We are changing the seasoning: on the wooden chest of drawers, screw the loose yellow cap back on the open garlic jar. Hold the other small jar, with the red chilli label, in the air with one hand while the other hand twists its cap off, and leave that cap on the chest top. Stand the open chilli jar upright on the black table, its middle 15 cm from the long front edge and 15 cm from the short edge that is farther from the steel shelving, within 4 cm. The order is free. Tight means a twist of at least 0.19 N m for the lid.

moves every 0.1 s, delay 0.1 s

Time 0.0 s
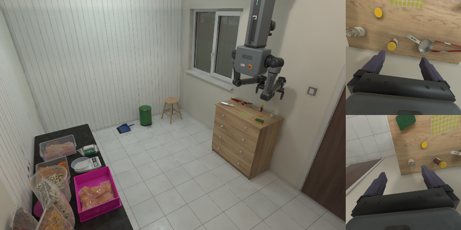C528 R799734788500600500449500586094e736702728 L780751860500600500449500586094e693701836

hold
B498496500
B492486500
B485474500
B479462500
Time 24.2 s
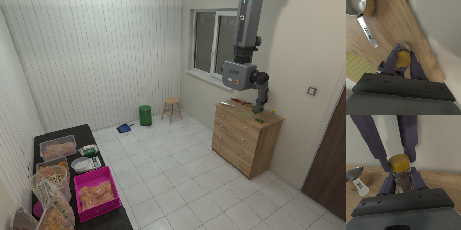C528 R794797855559522578580501439043e738727752 L792787852500600501596501473037e711706847

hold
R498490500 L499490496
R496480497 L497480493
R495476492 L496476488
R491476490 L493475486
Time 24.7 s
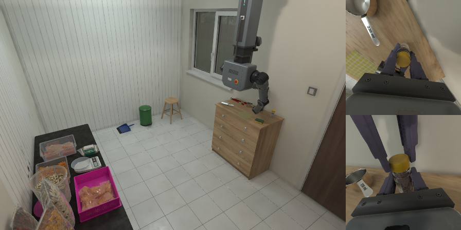C528 R793792854559522578579500439043e746728741 L791781850500600501596500473038e709709846

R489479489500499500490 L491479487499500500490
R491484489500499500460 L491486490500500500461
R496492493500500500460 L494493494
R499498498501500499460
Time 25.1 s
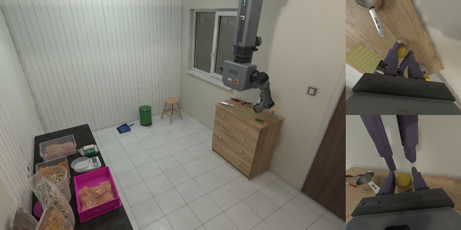C528 R789783849558523578580500440045e750728731 L787773845501600500596500473028e707713840

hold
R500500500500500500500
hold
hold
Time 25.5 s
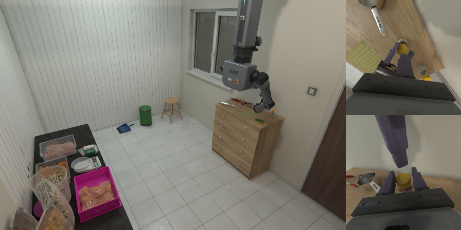C528 R789783849559522578580500440045e750728731 L787773845500600500596500473000e708712840

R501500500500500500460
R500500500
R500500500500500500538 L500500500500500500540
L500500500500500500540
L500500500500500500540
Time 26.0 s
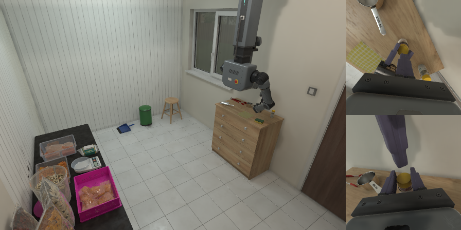C528 R789783849559522578580500440038e750728731 L787773845500600500596500473000e708712840

L500500500500500500540
L500500500500500500540
L500500500500500500539
hold
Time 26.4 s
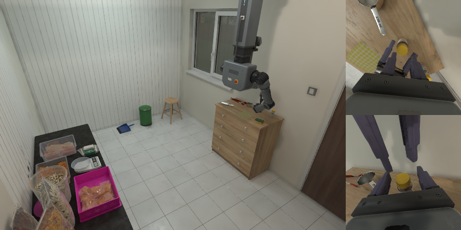C528 R789783849559522578580500440076e750728731 L787773845500600500596500473052e708712840

hold
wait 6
R500500499 L500500501
hold
hold
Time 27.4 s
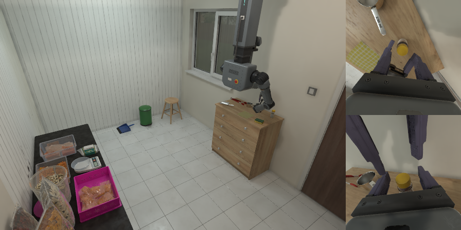C528 R789783849559522578580500440076e750728731 L787773845500600500596500473062e708712840

hold
R500510501 L499510501
R500521501 L498521503
R498524502 L497525504
R499523502 L499523502
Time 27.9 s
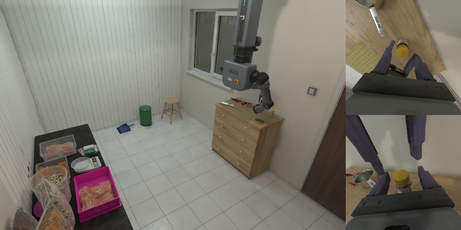C528 R789789849559522578580500440076e746729736 L786779846500600501596500473062e706713844

R500519501 L500519501
R500515500 L500514501
R500509500499501500500 L500508501
hold
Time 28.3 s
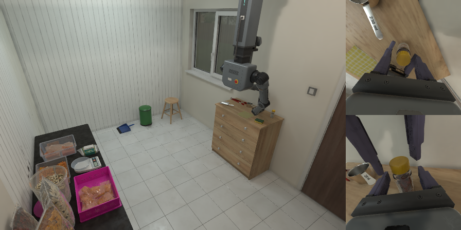C528 R789797849559522578580500440076e741730742 L786787847500600500596500473062e706713845

hold
R500500500500500500460 L501499499500500500460
R500500500500500500460 L500500500500500500460
R500499500500500500460 L500500500500500500460
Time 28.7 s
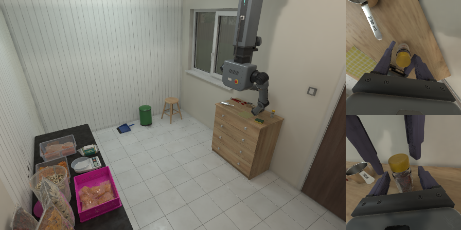C528 R789797849559523577579500439076e741730742 L786787846500600500596500473062e706713845

R500499500500500500460 L500500500500500500460
R500500500500500500460 L500499500500500500460
R500500500500500500460 L500499500500500500490
R500500500500500500490 L500500500500500500490
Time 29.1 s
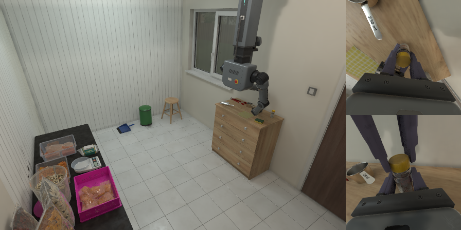C528 R789797849559523577579500439043e741730742 L786787847500600500596500473037e706713845

R501500500500500500490 L500500500500500500490
R501500500500500500490
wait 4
R501486500 L500485499
R501472500 L500471499
R502469499 L502468499
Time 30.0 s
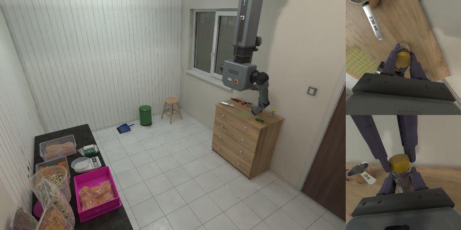C528 R789793850559523577579500439042e745729737 L786782847500600501596500473037e706713844

R501473500 L501471500
R500484501 L499482501
L500494500
L500499500
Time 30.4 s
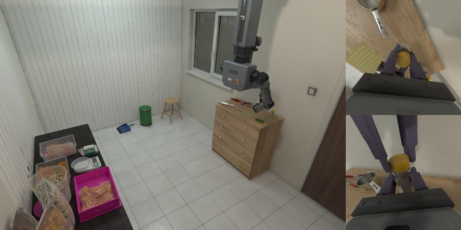C528 R789783849559522577579500439042e750728732 L786773847500600501596500473037e708712841

hold
L500498500500497500500
L500498500500478500500
L500498500500457500500
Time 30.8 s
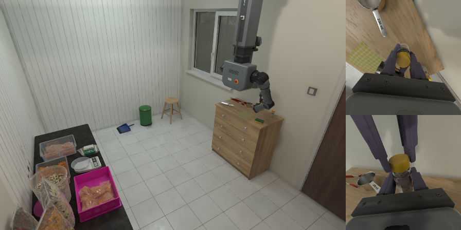C528 R789783850558522578580500440042e750728731 L786773847500600501598500478037e707713840

L500498500500447500500
L500498501500446499500
R500501500 L500498501500447499500
L500498501500449500500
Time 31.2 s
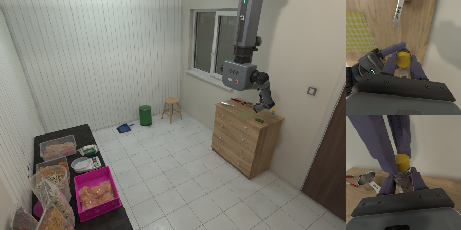C528 R789783850559522578580500439042e750728732 L786773847500600500585500553037e702718835

L501498500500449500500
L501498501501449499500
L501498501501449499500
L501498502501449500500
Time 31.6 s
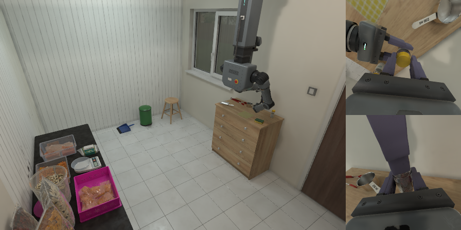C528 R790783850559522577579500439042e750728732 L786773846500600500522500598037e699721833

L501498502501449500500
L501498502501450499500
L500498502501449500500
L501498502501449500500
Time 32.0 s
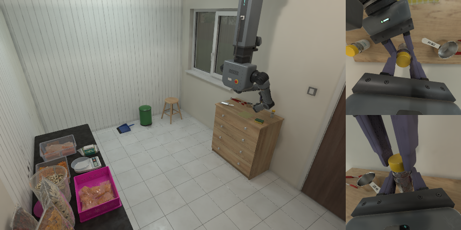C528 R789783850559523577580500439042e750728732 L786772846500600499446501584037e697723832

L501498502501450500500
L501498503501449500500
L501498503501449500500
L501498503501449501500
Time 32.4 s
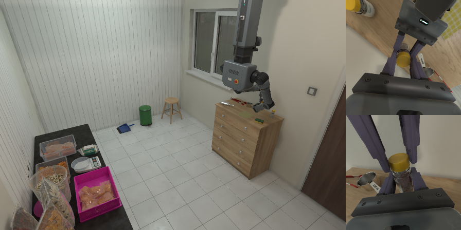C528 R789783850559523578580500440042e750728732 L786772846501600499402501520037e697723832

L500498503501449501500
L500498502501449501500
L500498502501449501500
L500498502501449501500
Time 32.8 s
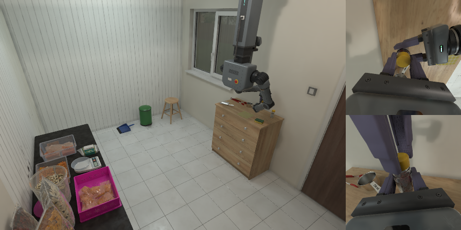C528 R789783850559523578580500440042e750728732 L786772846501600499417500445037e699721832

L500498502501449501500
L500498502500449501500
L500498502500449501500
L500497502500453501500
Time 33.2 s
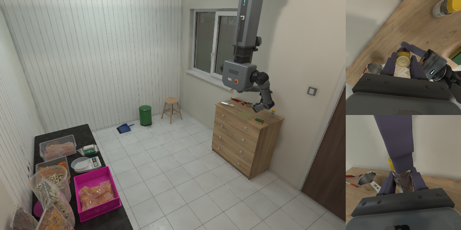C528 R789783850559523577580499440042e750728732 L786772846501600500481500402037e704717831

L500496502501472501500
L499496501501491501500
L499497501
hold
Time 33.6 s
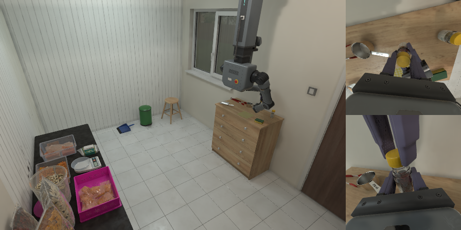C528 R789784850559523577580499439042e750728732 L786770846501600500517500401037e706715831

hold
hold
Le495505502
Le491508503
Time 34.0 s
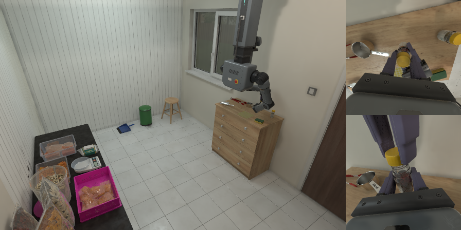C528 R789784849559523577580499439042e750728732 L787770846500600500517500401037e705716832

Le489509503
Le490509501
Le491508501
Le491507500
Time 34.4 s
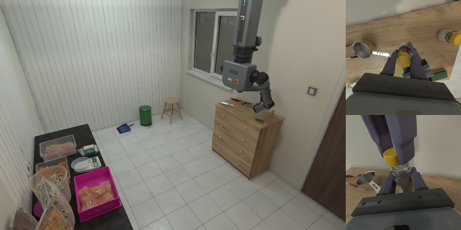C528 R789784849559523577579500439042e750728732 L786770847500600501516501401037e701719833

hold
Le494505499
hold
L499500500e495505499
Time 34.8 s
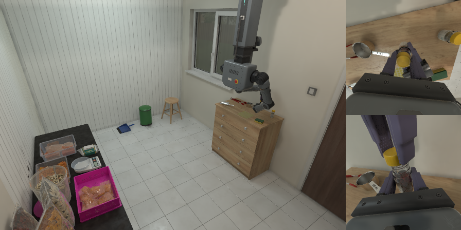C528 R789784849559523577579500439042e750728732 L786770847500600501516501401037e699721833

L500495500
R498499498 L499491501
R489499486 L500491502
R479498472 L498497503
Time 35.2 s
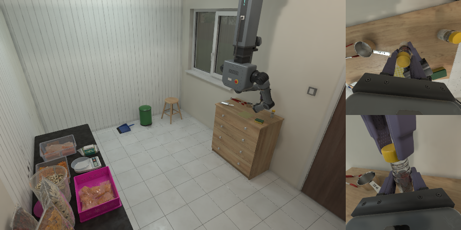C528 R787783847559523577579500439042e750728729 L786767847500600501516501401037e698722833

R474491463 L495508505
R477483461 L492519507
R491481459 L489529503500501500500
R506483456 L487536495500502500500
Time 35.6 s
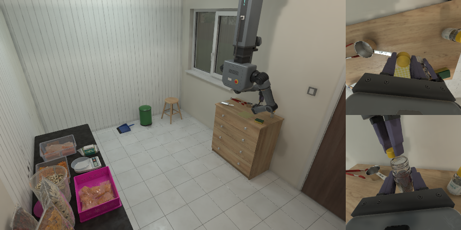C528 R779777830559523577579500439042e752728711 L783774849500600500516500401037e694724833

R517485455501501500500 L485538485500503500500
R522487456 L485537479500503499500
R524489457500501499500e515478464 L487538480500502499500
R525489457500501499500e514476466 L489539483500502500500
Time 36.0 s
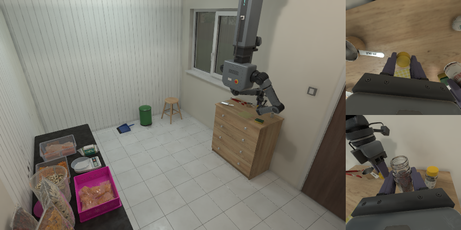C528 R787772810560523577579500438042e759719693 L776792841500600500512500401037e688729828

R524489458500501500500e510476467 L493535489500502500500e495502495
R522491460500501500500e507477469 L496530495e499500499
R518492468 L499524500e503499500
R513494477500501500500 L501518500500500500524
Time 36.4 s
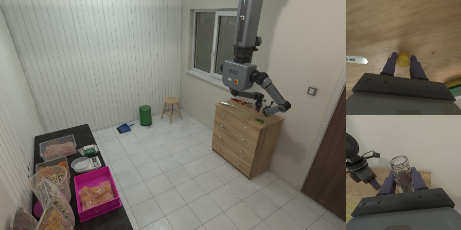C528 R797767792561523576578500437042e763709679 L774806838500600500510500400037e687729826

R507497488 L500509500
hold
hold
L500500501
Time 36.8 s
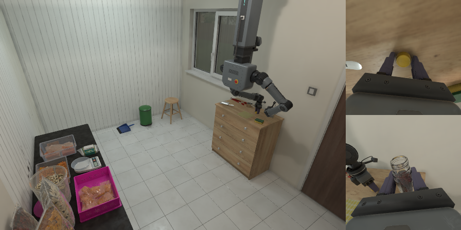C528 R799767789562523575577500437042e763707677 L774808838500600500510500400060e688729826

hold
hold
hold
L500485500
L500469500
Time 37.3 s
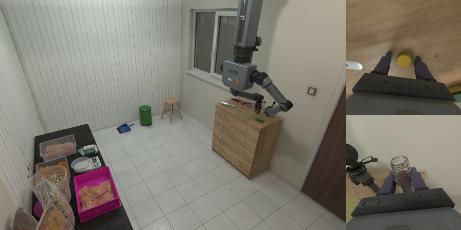C528 R799767789562523575577500437042e763707677 L774807838500600500510500400061e687729826

L495460503e490505501
L489456507e488505505
L479459511e482507513
L471464516e476508520
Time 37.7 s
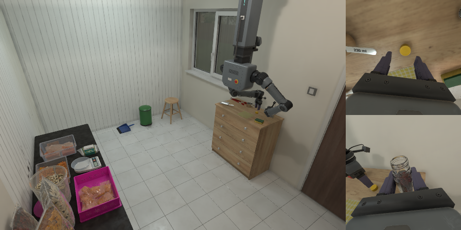C528 R799767789562523575577500437042e763707677 L771789840501600500510500400061e681732829

L469471517
L474477515
L485487509
hold
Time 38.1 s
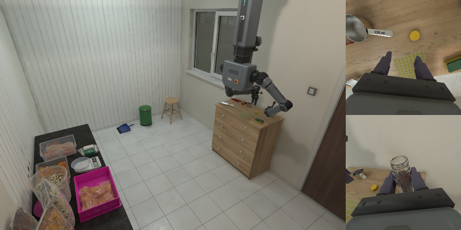C528 R799767790562523575577500437042e763707677 L758777847500600501510500400061e671734836

hold
hold
hold
B499503504
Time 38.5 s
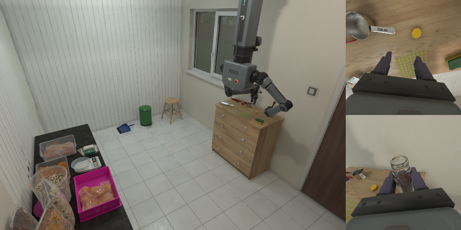C528 R799767789562523575577500437042e763707677 L758777847500600500510500400061e672734836

B498507510
B498513517
L499500502 B497518523
B495523530
